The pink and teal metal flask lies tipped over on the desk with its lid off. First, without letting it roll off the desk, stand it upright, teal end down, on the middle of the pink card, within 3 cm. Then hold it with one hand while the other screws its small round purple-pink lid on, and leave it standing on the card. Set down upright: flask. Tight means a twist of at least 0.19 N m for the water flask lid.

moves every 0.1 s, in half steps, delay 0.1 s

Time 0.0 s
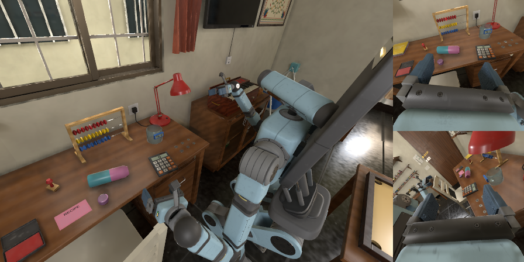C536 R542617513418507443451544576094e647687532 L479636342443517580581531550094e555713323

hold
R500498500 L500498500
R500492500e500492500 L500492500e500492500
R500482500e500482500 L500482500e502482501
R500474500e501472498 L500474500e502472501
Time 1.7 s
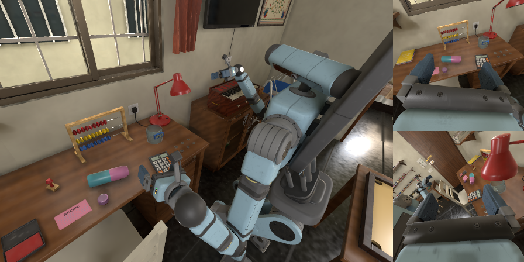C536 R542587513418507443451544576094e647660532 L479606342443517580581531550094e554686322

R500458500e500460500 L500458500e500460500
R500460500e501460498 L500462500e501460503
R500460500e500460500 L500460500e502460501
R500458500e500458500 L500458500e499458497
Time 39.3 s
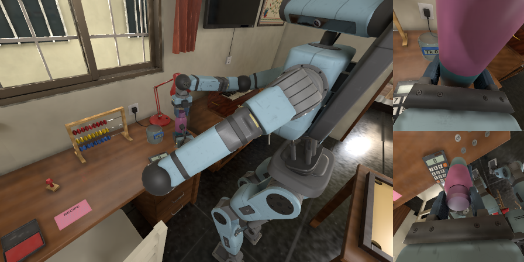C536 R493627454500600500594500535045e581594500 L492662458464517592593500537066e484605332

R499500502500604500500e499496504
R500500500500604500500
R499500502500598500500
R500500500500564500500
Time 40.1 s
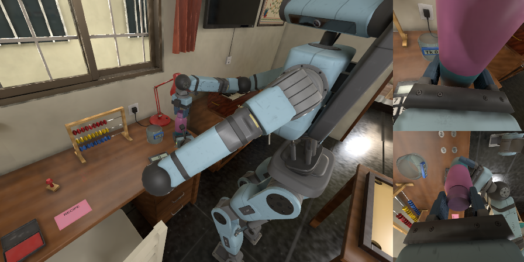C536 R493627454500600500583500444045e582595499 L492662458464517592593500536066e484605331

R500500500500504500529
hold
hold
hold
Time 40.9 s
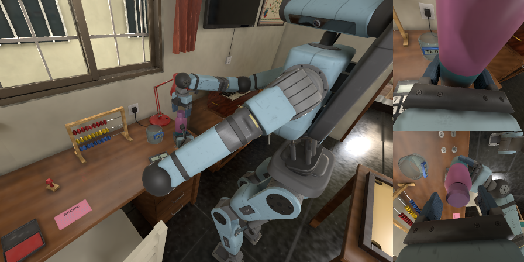C536 R493623454500600500582500443074e581595499 L492662458463517591593500537066e484605332

R529434503503484511500 L456498459500488500500
R539454502504480516500 L438498443500482500500
R546476502504476520500 L423498432499476502500e497470457
R547486502504472520500 L416500426500474500500e496468459
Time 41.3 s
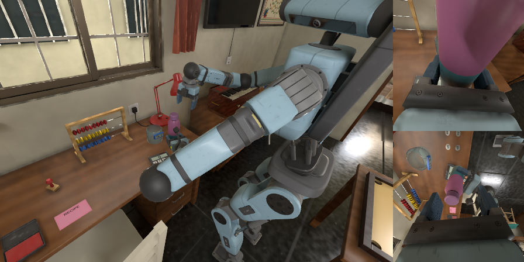C536 R500612455490599502588510454074e584592507 L481662447454517587588500547066e484602325

R547486502504472520500 L416498426500476500500e498470460
R548486500504474520500 L416498426499476502500e502474461
R548486500502474520500 L416498426501474503500e502474465
R542490500504478516500 L417498424500474500500e501474469
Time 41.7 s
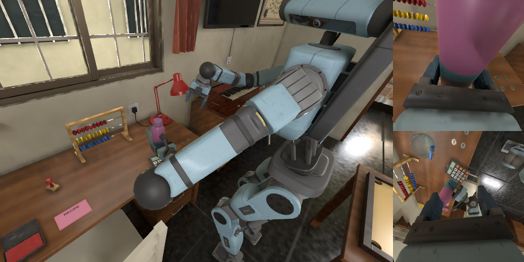C536 R511608455473596501593526474074e593595517 L461662431438517576577500563066e483595316

R531492501503484511500 L417498424500474500500e501476471
R515496500500490506500 L417500424500472500500e501478475
R504498499 L417500424500472500500e501478477
L417498424500474500500
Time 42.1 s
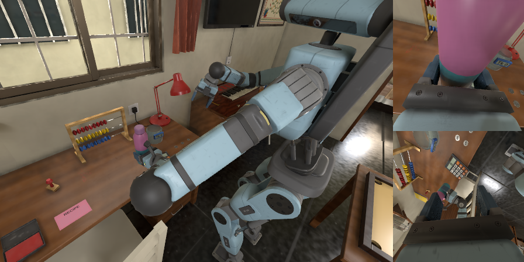C536 R516607455466594499593534484074e599596523 L443662414423517562563500578066e484590309

L417498424499474502500
L419498423499474502500
R500500500 L421498423500474500500
L419498425500474500500
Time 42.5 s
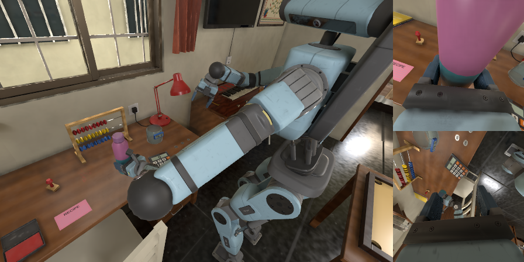C536 R516607455466594499593533484074e599596523 L424662396413517545546500589066e484586305

L419498423500474500500e497488497
L419498423500474500500e496490501
L419498425497474501500e497496501
L421498425498474499500e497500503
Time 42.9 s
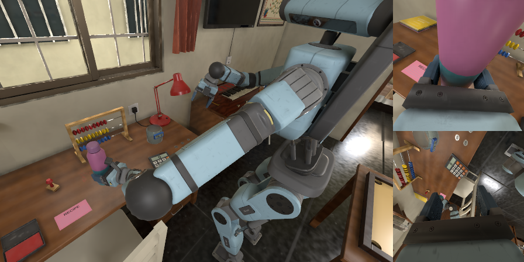C536 R516607455466594499593533484074e599596523 L406662379405517527527500596066e484584304

L422502426500476500500e495504509
L424518428499478502500
L432540435500478500500
L447568448500482500500
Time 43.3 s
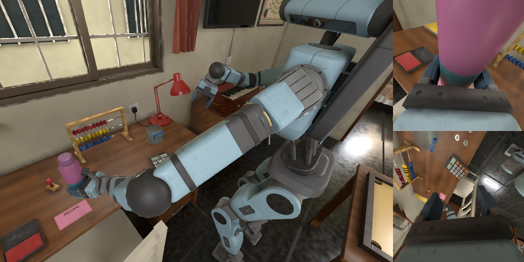C536 R516607455466594499593533484074e599596523 L388665363402517510510500600066e483586306

L463586463500488500500
L477590474500490500500
L483578482
L494554494498496499500
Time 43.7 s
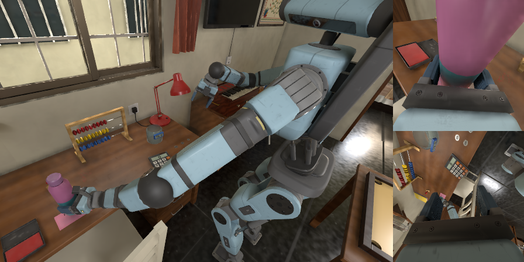C536 R516607455466594499593533484074e599596523 L380683354401517500500499600066e484600320

L502530501498498499500
L503510503
hold
hold
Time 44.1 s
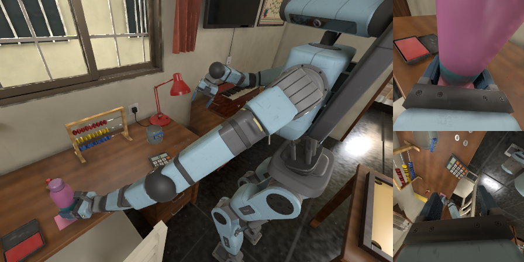C536 R516607455466594499593534484074e599596523 L379689354401517499499500600066e486607328

hold
hold
L501506503501500498529
hold
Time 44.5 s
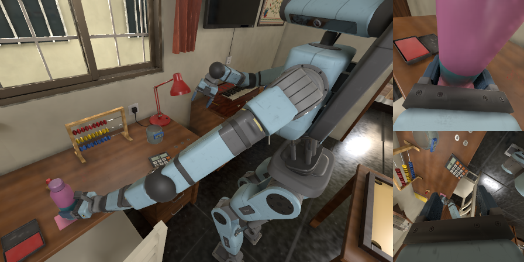C536 R516607455466594499593534484074e599596523 L379689354401516499499500600066e486607328

hold
hold
hold
hold
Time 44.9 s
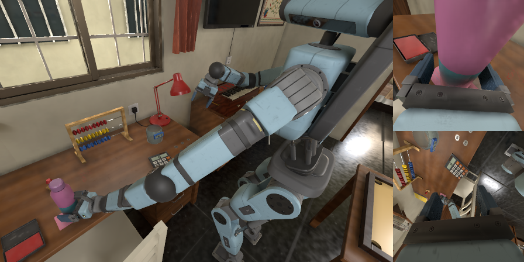C536 R516607455466594499593533484074e599596523 L379690354401517499499500600094e486607328

L511496499
L529490501
L549482498
L566472497e500456433
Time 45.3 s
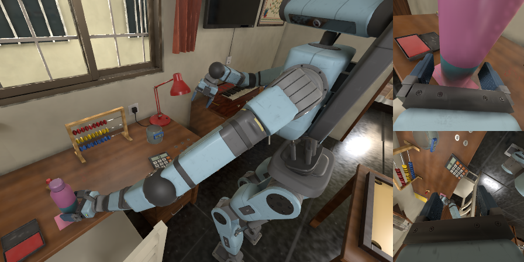C536 R516607455466594499593533484074e599596523 L384688354402517499499500600094e486605324

L571460499
L569452500
L563446501
L558442501
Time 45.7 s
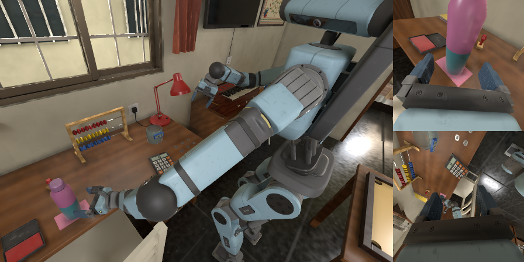C536 R516607455466594499593533484074e599596523 L399679354402518499499500600094e487594309

L550446501
L542454500
L527470500
L511488499
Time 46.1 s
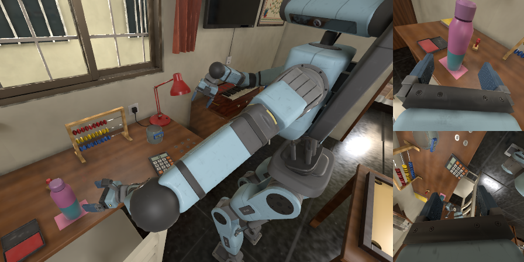C536 R516607455466594499593534484074e599596523 L410668354402518499499500600094e487584299

hold
hold
hold
hold
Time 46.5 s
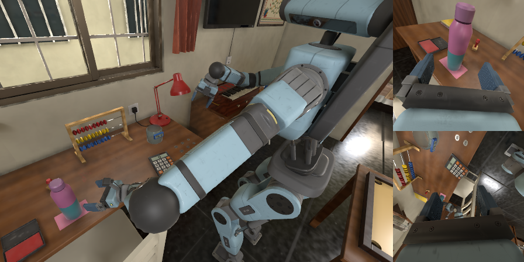C536 R516607455466594499593533484074e599596523 L410667354402517499499500600094e487582298

hold
hold
hold
hold
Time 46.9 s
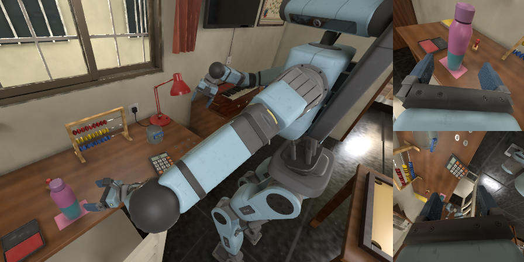C536 R516607455466594499593533484074e599596523 L410667354402517499499500600094e487583298

hold
hold
hold
hold
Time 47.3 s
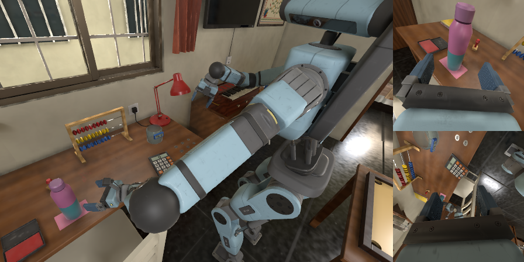C536 R516607455466594499593533484074e599596523 L410667354402517499499500600094e487583298

hold
hold
hold
hold
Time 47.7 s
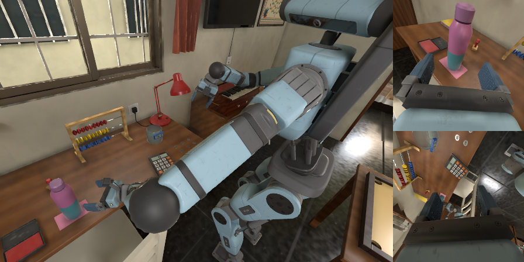C536 R516607455466594499593533484074e599596523 L410667354402517499499500600094e487583298

done
